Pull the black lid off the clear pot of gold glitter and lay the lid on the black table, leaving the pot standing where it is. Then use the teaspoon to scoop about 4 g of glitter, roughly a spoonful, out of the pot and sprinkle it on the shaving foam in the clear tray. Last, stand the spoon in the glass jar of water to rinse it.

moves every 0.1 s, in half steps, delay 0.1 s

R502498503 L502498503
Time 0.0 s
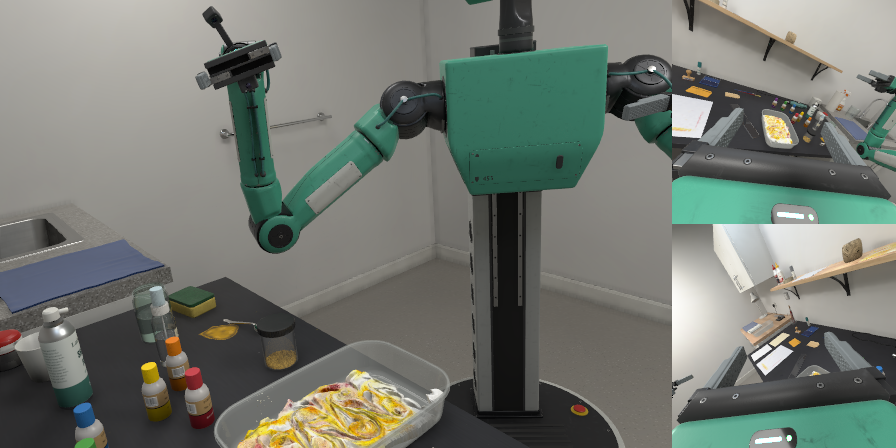C517 R463498456513508401404524489110e456583531 L603529418407508465464477590110e700596475

R502506503
R504518502504502502497
R503540500508506504500
R500564500513510505497
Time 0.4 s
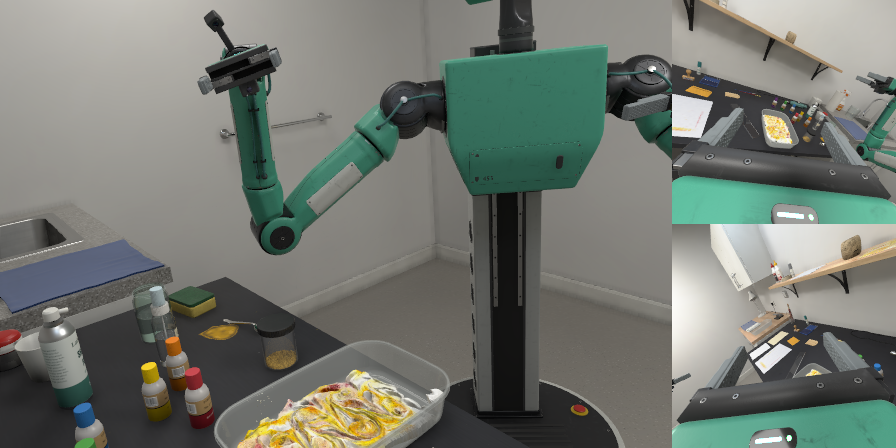C517 R463503456511511401403523492107e458586532 L603529418407508465464476590110e700596475

R500586500516512506500
R502598499517512507500
R502606499520512508500
R501604502522514507495
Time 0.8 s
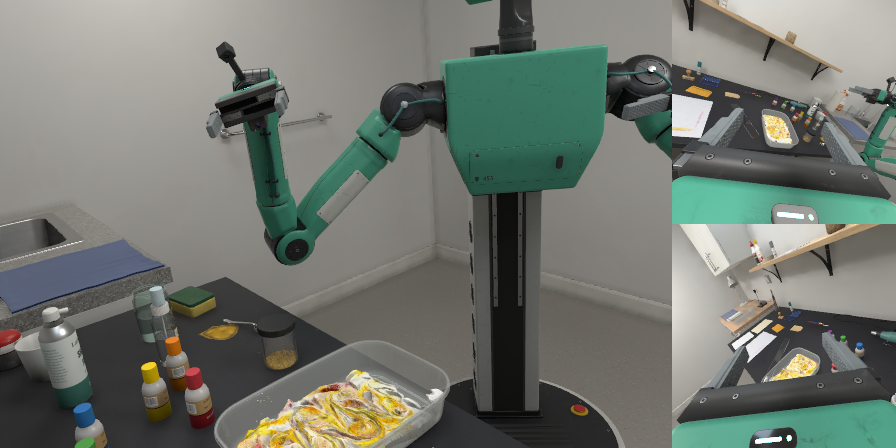C517 R463523455502524403402519503104e465597541 L603529418407508465464476590110e700596475

R501606502522514507500e540544543
R501606502522512507497e542542541
R501606502522512507500
R500606503521514505500
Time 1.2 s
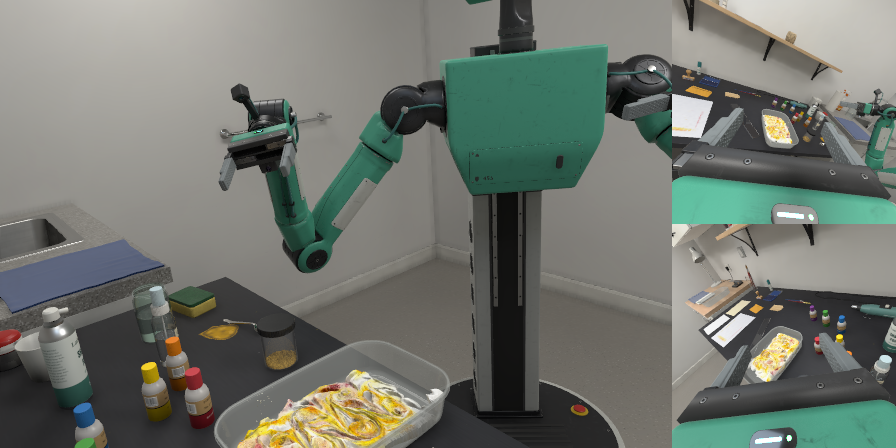C517 R463547455491539408402513515096e474606550 L603529418407508465464476590110e700596475

R500606503521514505500
R501606502522514504495
R501604502522514504500
R500604503522514504500
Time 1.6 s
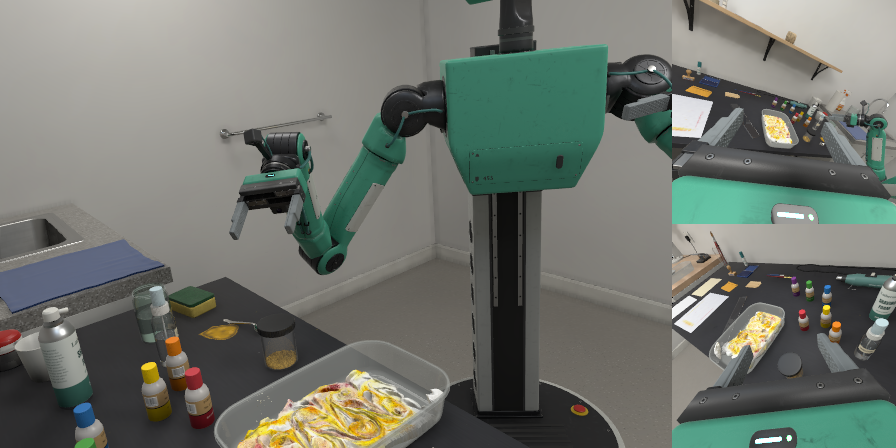C517 R463570455480552417404507527091e482612560 L603529418407508465464476590110e700596475

R501598504521512502500
R501590504518512502497
R502570503514510502500
R502546503510506500500e517510503
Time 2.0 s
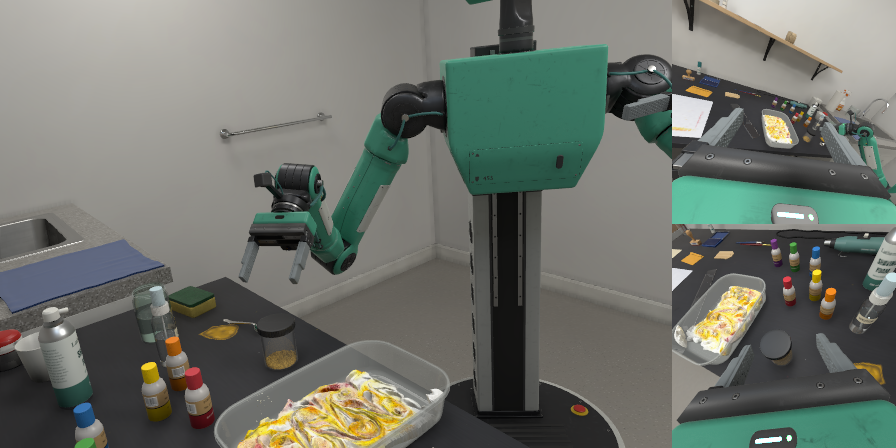C517 R462589456472562427407501536088e488615566 L603529418407508465464476590110e700596475

R501522502
hold
L501498502
hold
R501498502
hold
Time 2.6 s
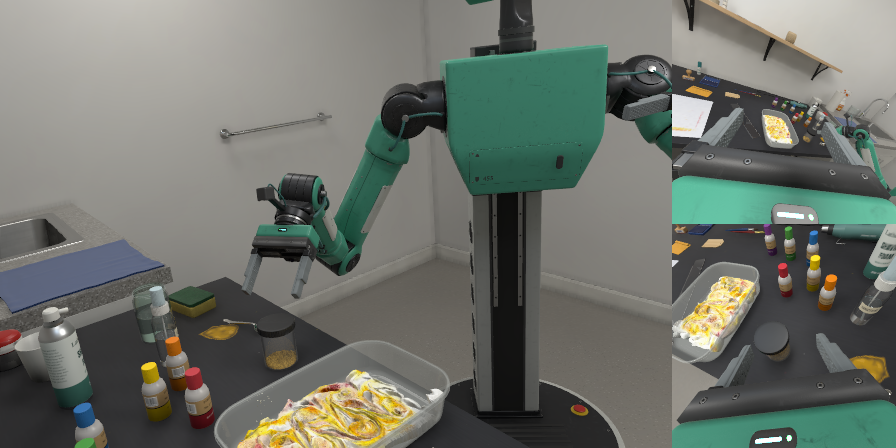C517 R462593456472564428407500537088e490616566 L603529418407508465464476590110e700596475

hold
R502496503
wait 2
L500498503
R500498500500494500500 L489500505
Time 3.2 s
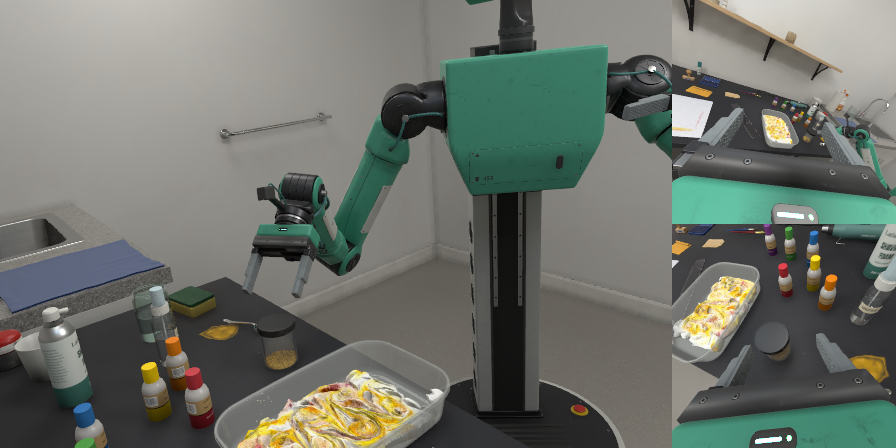C517 R463592456472564428407500537088e490616566 L603529418407508465464476590110e700596475

R500498500500486500500 L474502509499502498500
R499498498500476500500 L449504514496502498500
R499498496500468500500 L425506522496502498497
R498498494500466500500 L408508526495504496500
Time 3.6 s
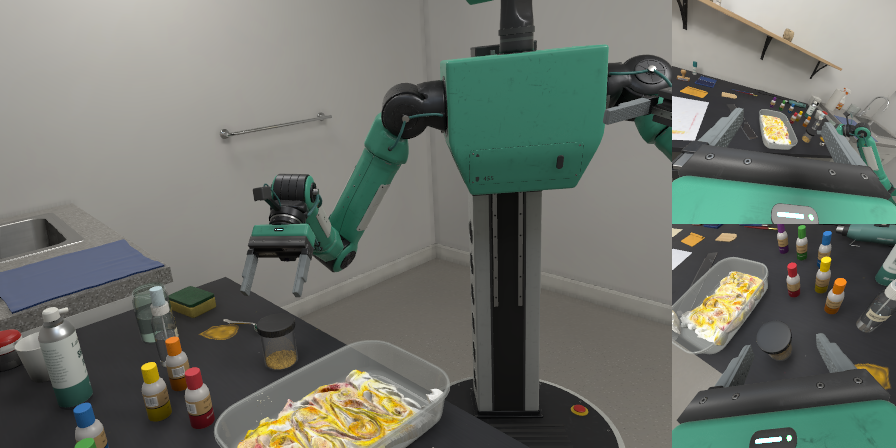C517 R462592455484564425402500521088e485613569 L593530420406508466465479591107e693597472

R499498496500464500500 L401508526495504496500
R500496497498464501500 L399508527497504495500
R500496497498464501500 L400508529497504495500
R500496497500466500500 L400508529495504496500
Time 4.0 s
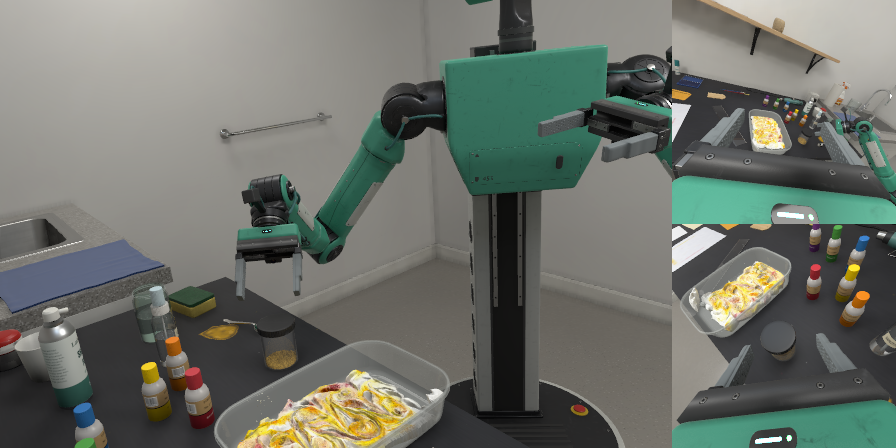C517 R462593454504564423400500494088e478607572 L571533425406510469467483593107e677598467

R500496497500466500500 L401510526495504496497
R500496497500464500500 L402508528495506496500
R502496499500466500500 L402508528495506496500
R503496500498474501500 L400510529495504496500
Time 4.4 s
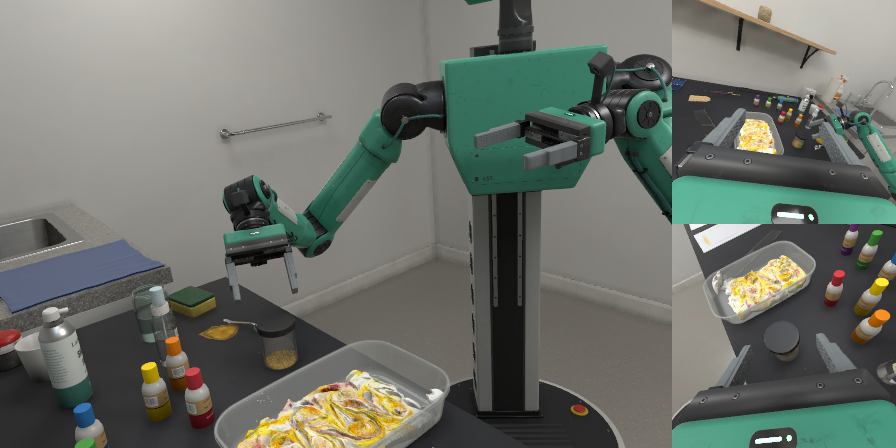C517 R462592453524565427405500469088e471602571 L549535431405512472470487595104e660597464

R503496500498482501500 L400510529495504496497
R503496500500490500500 L402508528496504498500
L404508527496504498500
L402508528495504496500
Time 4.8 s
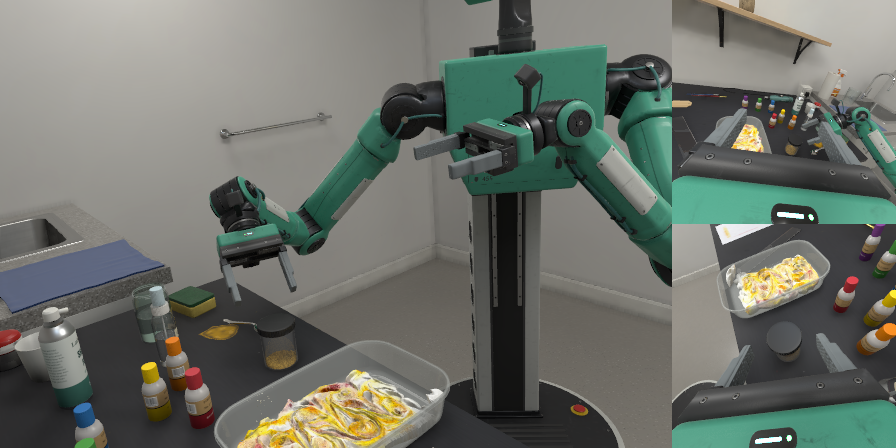C517 R462592453530564430408500461088e470600570 L526538436404513474473491596101e643595465

L402508528495504496500
L402508528495504496500
L402508528495504496496e436468499
L402508528495504496500e451448479
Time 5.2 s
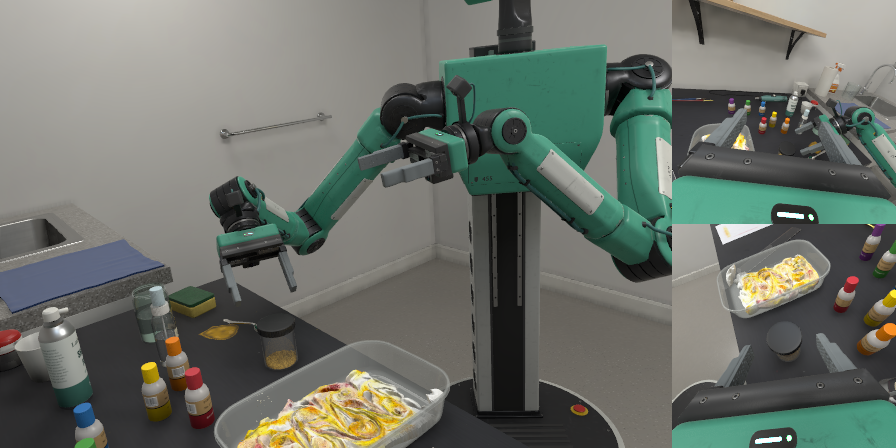C517 R462592453530564430408500461088e470600570 L504540442404516477476495597100e627590466

L405508526495504496500e459436470
L411508524496504498500e461428469
L420506522496504498500e463432475
L444504515e472444481
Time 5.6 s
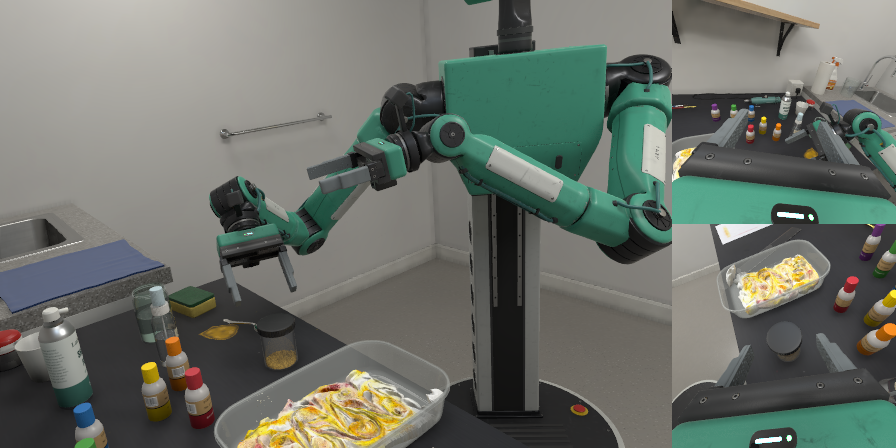C517 R462592453530564430408500461088e470601570 L484542447404517479478499598097e619576460

L466502512497502500500e481466491
L488498504
hold
hold
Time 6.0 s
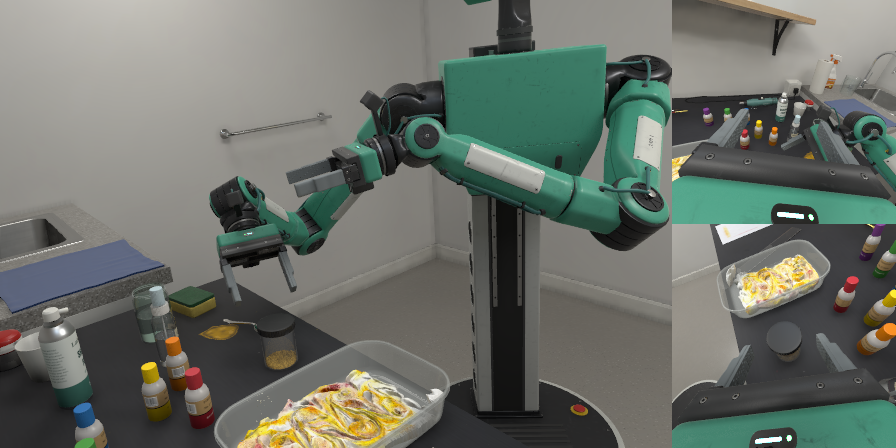C517 R462592453530564430408500461088e470600570 L479542448404517479479500598097e616572459

L504498502
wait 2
L505498504
L505496504
L505496504
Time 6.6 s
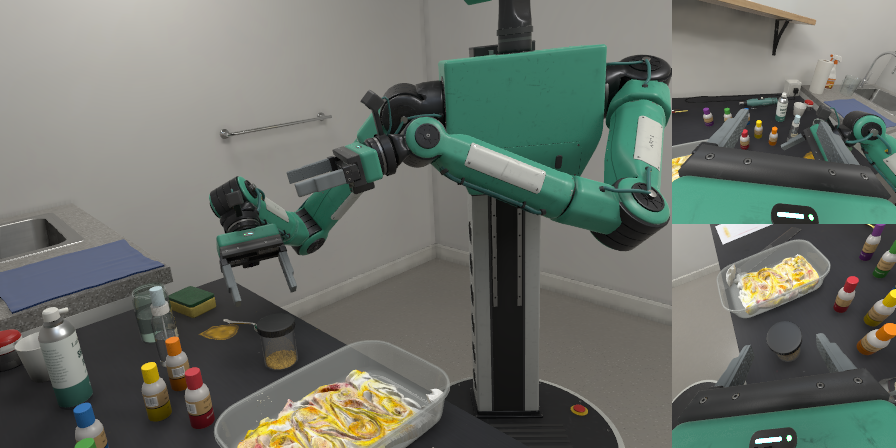C517 R462592453530564430408500461088e470600570 L479542448404517479479500598097e616572459

hold
hold
hold
L518498504500500500491
L530498508
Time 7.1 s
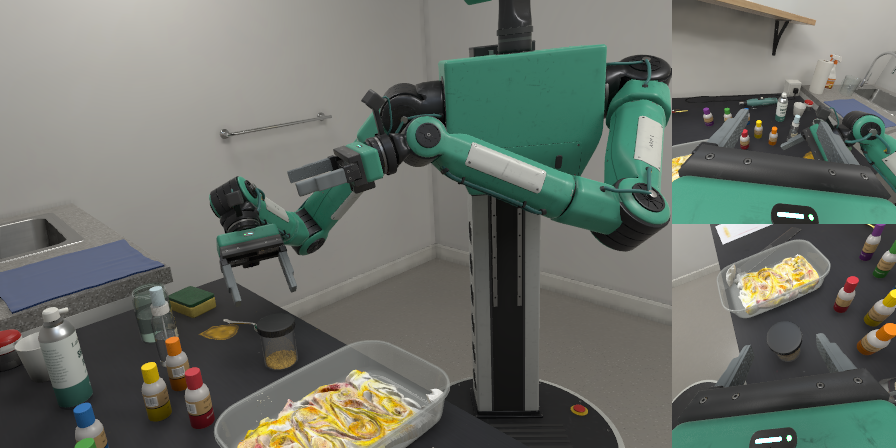C517 R462592453530564430408500461088e470600570 L480542448404517479479500598097e617572459

L525496507
L510496503
hold
hold
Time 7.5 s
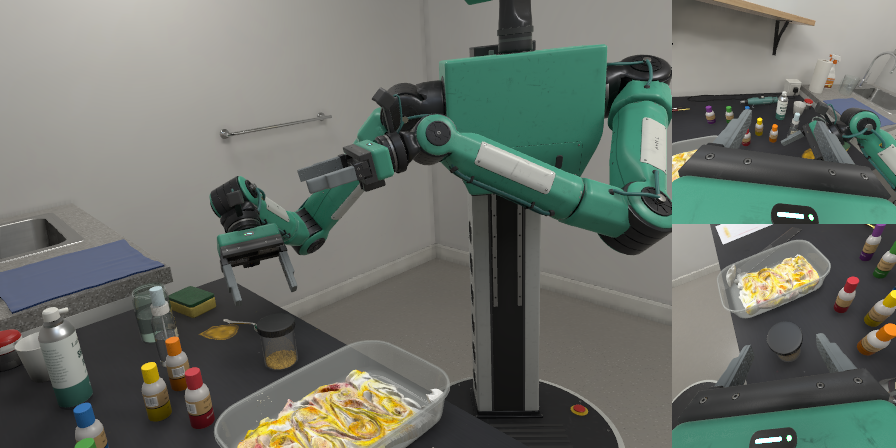C517 R462592453530564430408500461088e470600570 L483542449404517479479500598088e619574458

hold
hold
Re490490507
Re470464526
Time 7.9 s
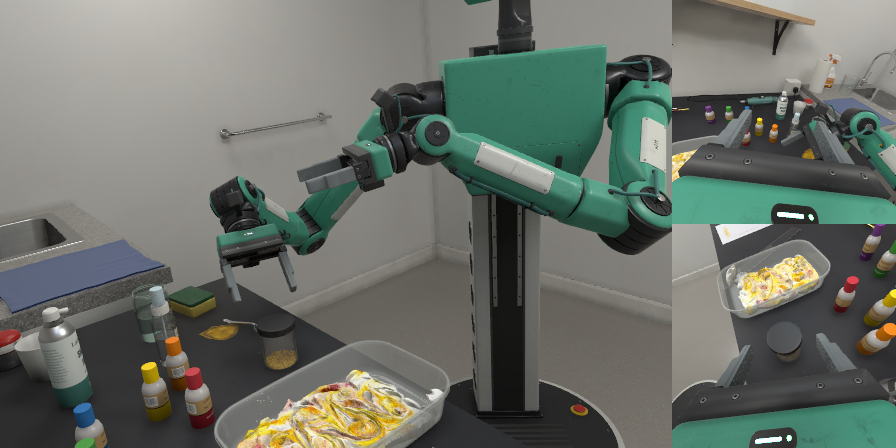C517 R462592453530564430408500461088e469600570 L483542449404517479479500598088e619574458

Re455440540
Re450428540
R501496502e452424536
Re455424530
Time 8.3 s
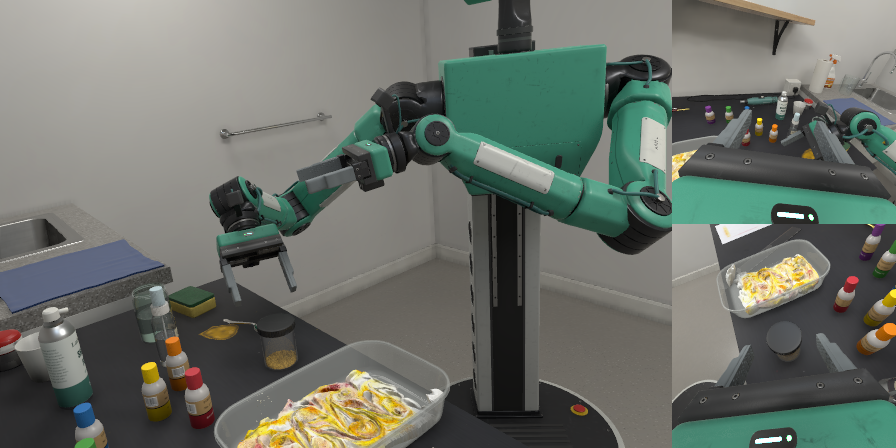C517 R462592453530564430408500461088e459585579 L483542449404517479479500598088e619574458

Re459424525
Re462422519
Re466422514
Re468424510
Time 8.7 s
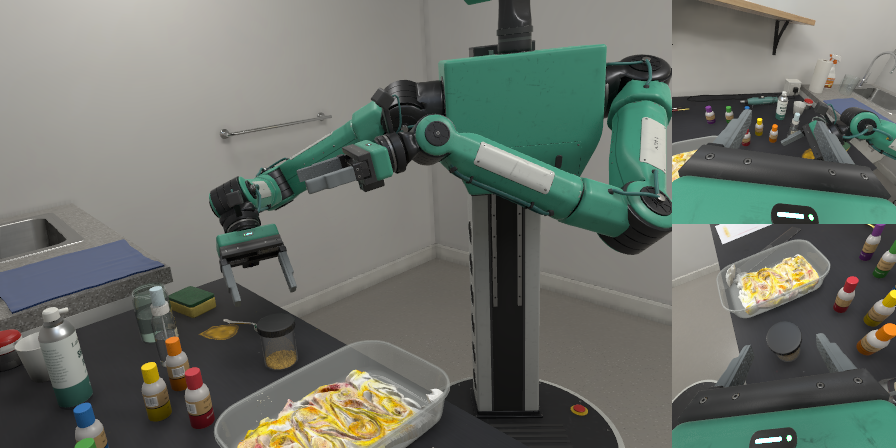C517 R462592453530564430408500461088e451569584 L483542449404517479479500598088e619573458

R503496500e471426504
Re476432500
Re484452499
hold
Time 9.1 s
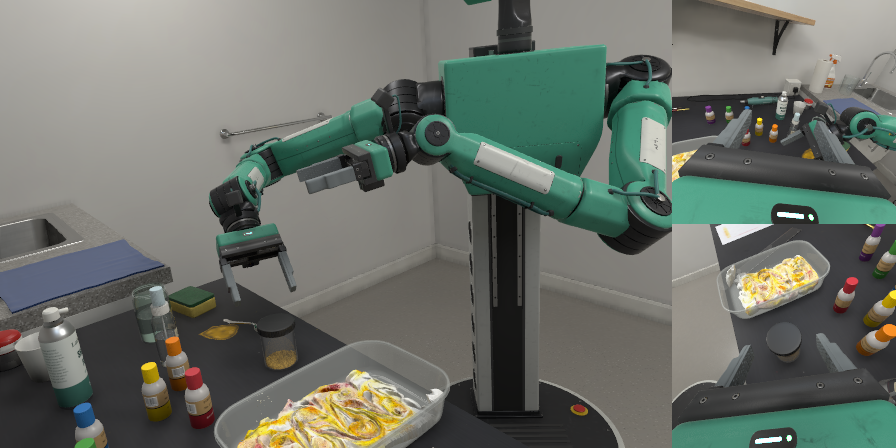C517 R462592453530564430408500461088e446555584 L483542449404517479479500598088e619574458

hold
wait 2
L504500502
Re499504498 L504504502e497504500
L502508503e497508500
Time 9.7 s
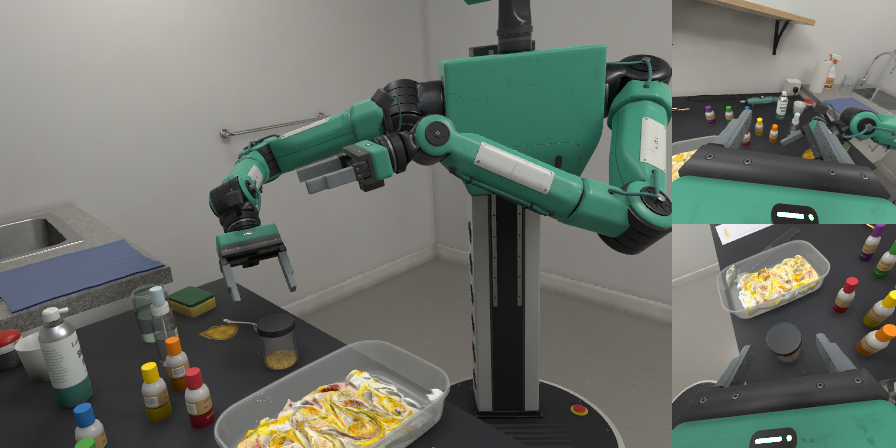C517 R462592453530564430408500461088e446555585 L483543449404517479479500598088e620574458

Re499512498 L502512503e497512500
Re499514498 L501514502e497514500
R502494503e498518497 L503518500e497520500
Re498522497 L504520502e497524500
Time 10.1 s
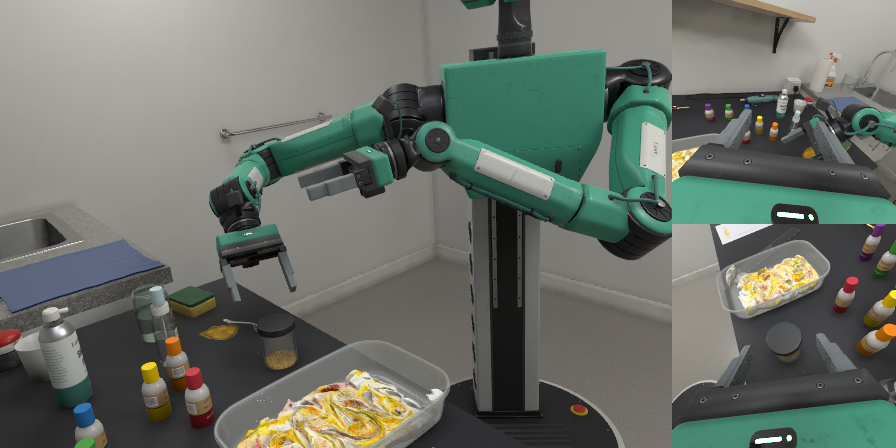C517 R462592453530564430408500461088e446559585 L483546449404517479479500598088e620578458

Re498526497 L502524503e497526500
Re497526495 L502528503e497528500
R503496500e497528495 L502530503e498530501
Re498532494 L504532502e498534501
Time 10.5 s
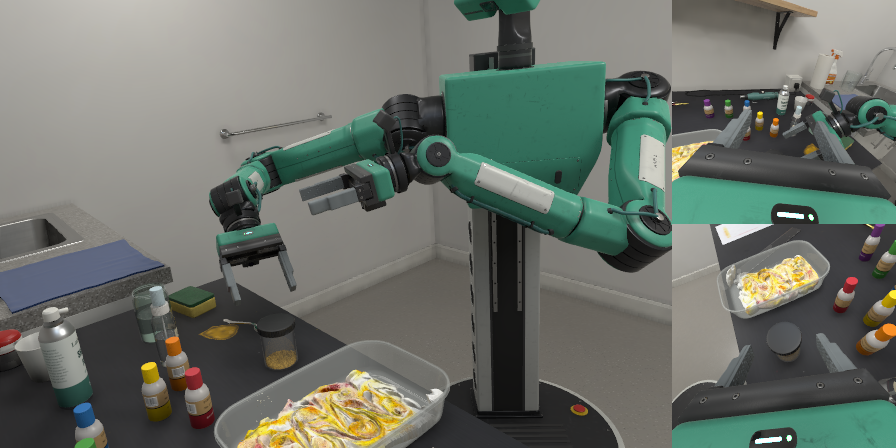C517 R461592453530564430408500461088e446565584 L483552449404517479479500598088e620584458

Re497534495 L503534500e498536501
Re495534493 L503538500e497538500
Re495534493 L502540503e497540500
R504496502e494534492 L502540503e498542501
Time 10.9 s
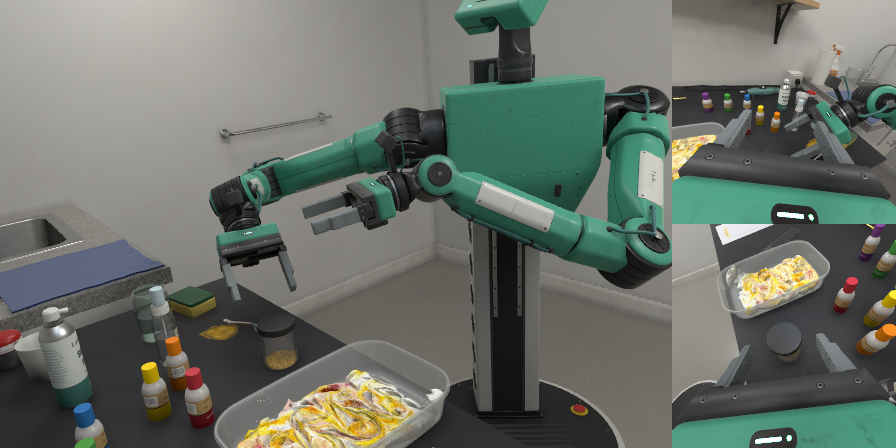C517 R461592453530564430408500461088e445572583 L483561449404517479479500598088e620593458

Re496534491 L502540503e497542502
Re496534491 L501542502e498542501
Re496534491 L503544500e498542501
Re496532491 L503544500e498542501
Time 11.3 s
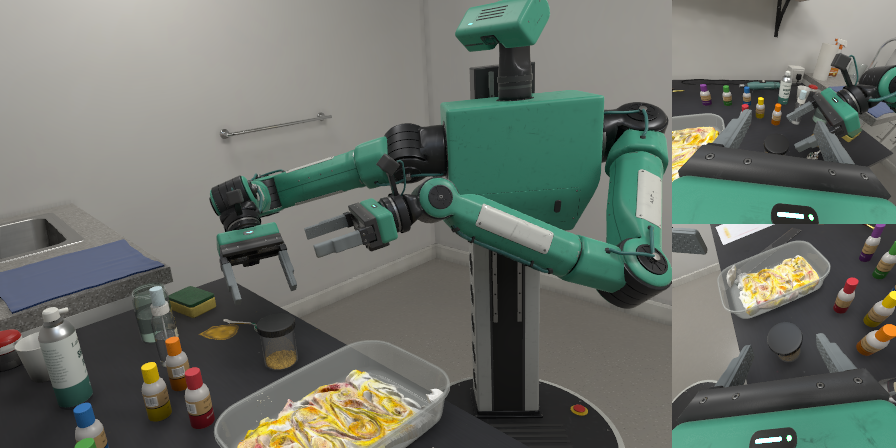C517 R462592453530564430408500461088e444580581 L483570449404517479479500598088e620602459

Re495530489 L502542503e498540501
Re495528489 L502538503e497538500
Re495530489 L502538503e497540500
R502498503e495530489 L504538502e498542501
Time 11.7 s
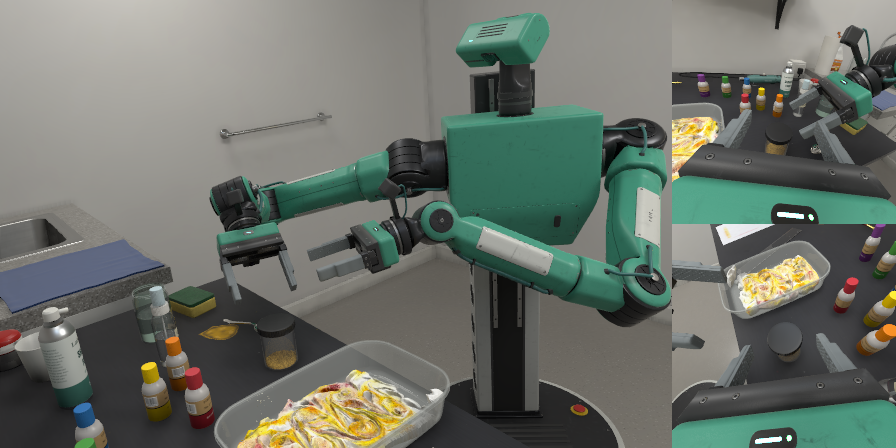C517 R462592453530565430408500461088e443587579 L483580449404517479479500598088e620611459

Re495530489 L502538503e498540501
Re495526489 L501536502e497536500
Re494526487 L501536502e497536500
Re494526487 L503534500e497536500
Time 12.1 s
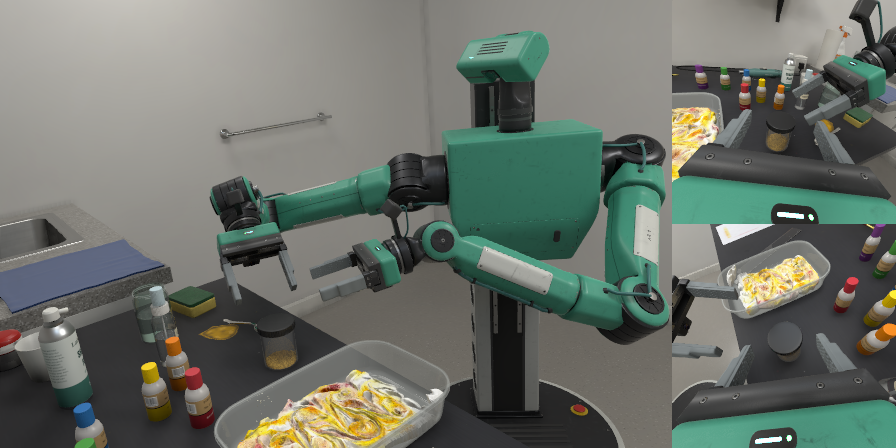C517 R462592453530565430408500461088e442593577 L483589449404517479479500598088e620620459

Re494526487 L504532502e497536500
R504498502e494526487 L502530503e496534498
Re495524489 L501526502e496532498
Re496520491 L501524502e497526500
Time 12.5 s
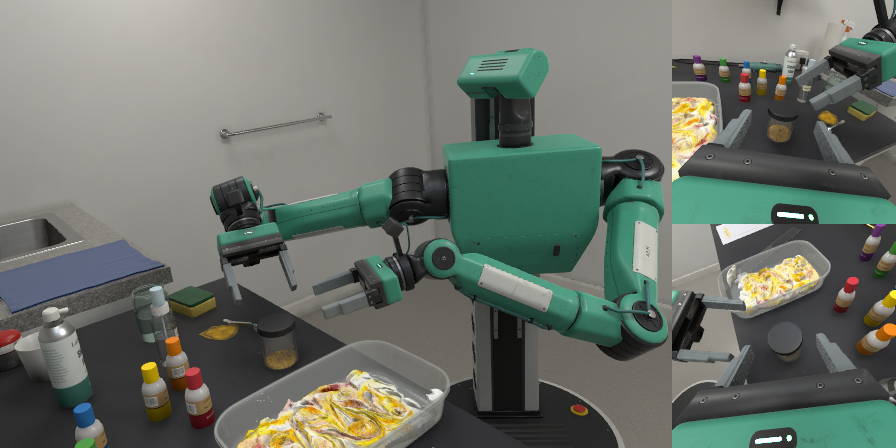C517 R462592453530565430408500461088e441599574 L483596449404517479479500598088e619628458

Re497514492 L504520502e497522500
Re498512494 L504518502e498520501
R502500503e498510497 L503514500e498516501
Re499508498 L501510502e497510500
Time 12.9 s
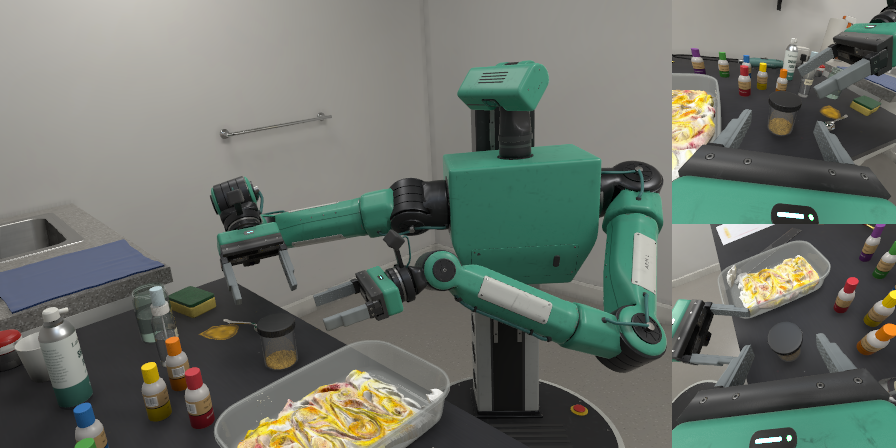C517 R462592453530565430408500461088e440601572 L483601449404517479479500598088e619632458

L501508502
hold
hold
hold
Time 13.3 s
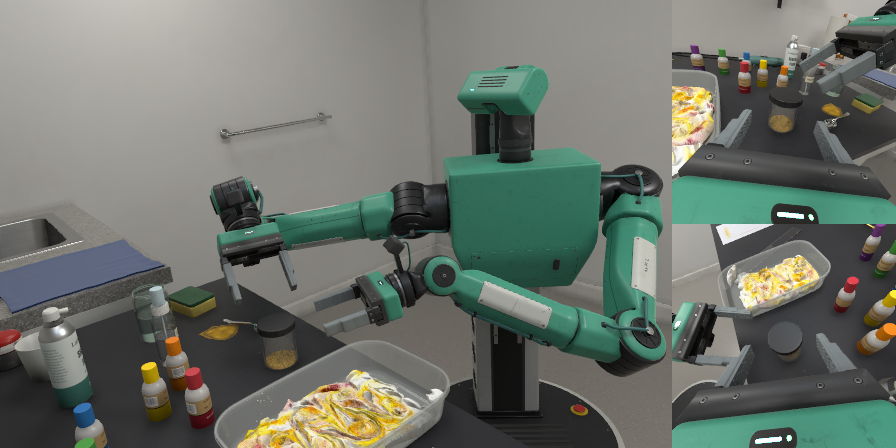C517 R462592453530565430408500461088e440602572 L483602449404517479479500598088e620633458

R505506497498500501497 L491504501500500500497
R507514490498500501489 L476508497500500500490
R512526479 L451518493
R516532474500498500500 L437524491e454472511
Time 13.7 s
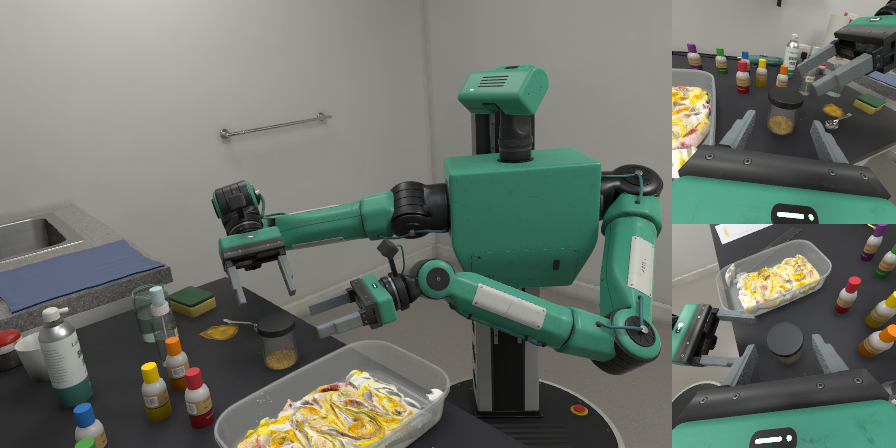C517 R463595450530564429408499461077e440601572 L477605448404517480479500598078e615632460

R510522483 L455514495e474456491
L486502498e500448473
R504496502 Le512450469
Le510450473
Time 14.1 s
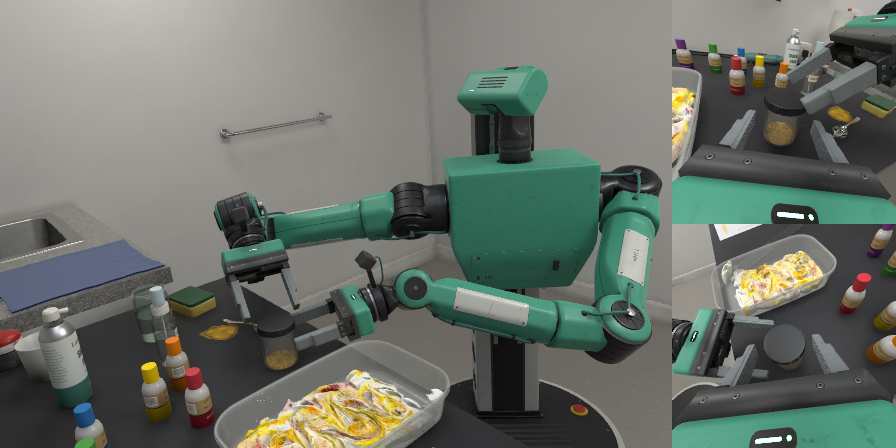C517 R464599448530564430408500460077e439601571 L471607447404517479479500598078e614622456

R505506494500500500497 L486504500500500500496e494454487
R510520483500500500497 L457514494e463458507
R511526477 L447518491e453464516
R508520484 L459514495e465442506
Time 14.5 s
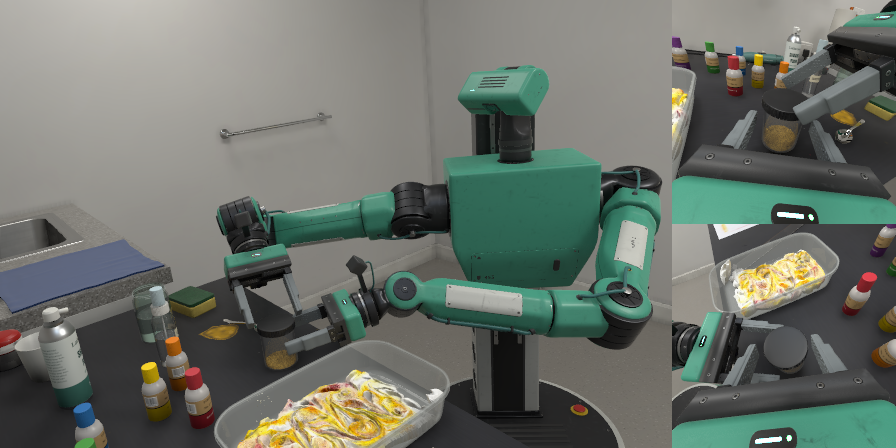C517 R465602445530564430408500460074e439599570 L464610445404517479479500598074e609614456

R507510493 L479506498e480436497
R506500498 Le490460497
hold
hold
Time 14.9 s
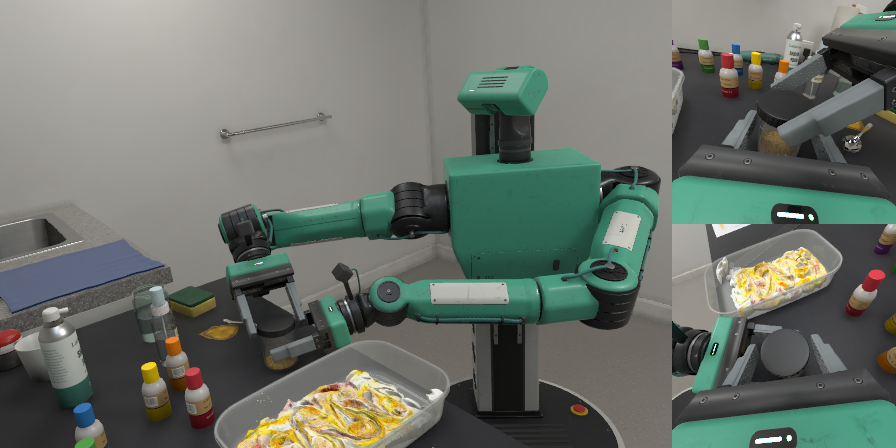C517 R466604443530564430408500460074e439598569 L461611445404517479478500598074e607606455

R501498502500500500472 L503498500500500500466
hold
hold
hold
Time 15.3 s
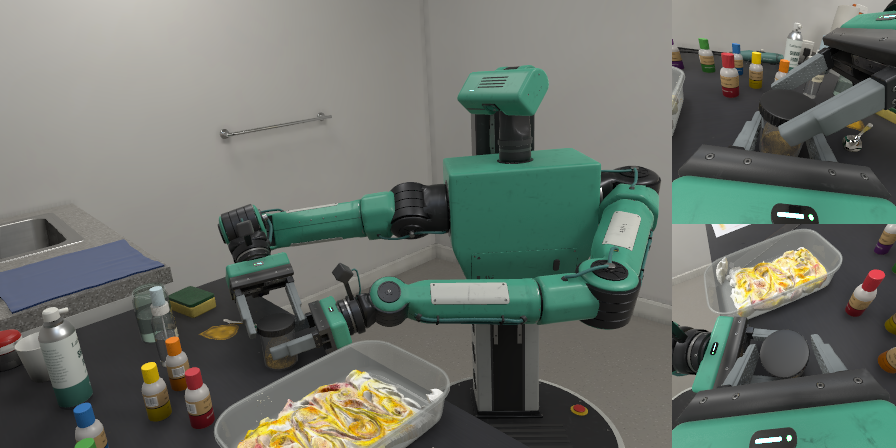C517 R466604443530564430408500460074e439598569 L461611445404517479479500598057e607605455

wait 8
R504496502
hold
hold
R504490502 L501500502
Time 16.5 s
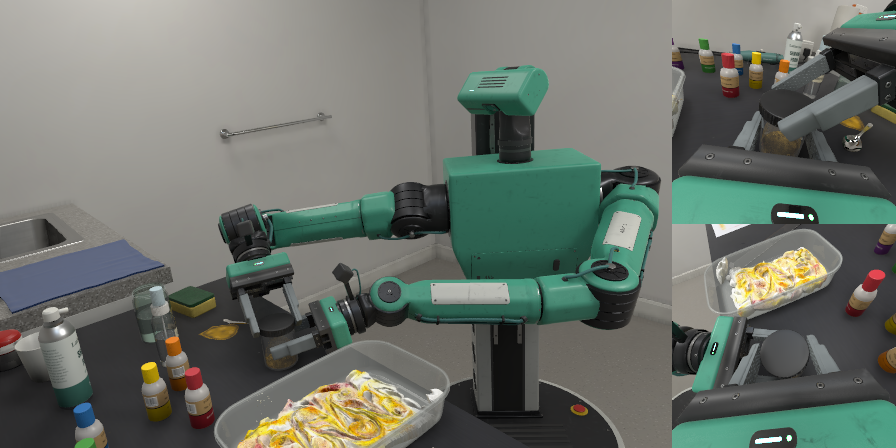C517 R466604443530564430408500460063e439598569 L461611445404517479479500598057e607606455

R504484502
R502478503
R500472503 L501502502
R487454506 L501500502
